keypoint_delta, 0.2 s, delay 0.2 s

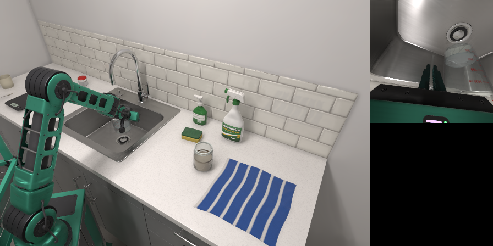R -298 834 1137, 14 71 69, -97 -3 22, 9. Camera 1713, -1 60 80, 100 2 0

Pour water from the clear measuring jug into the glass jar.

R503498496488498504506498500
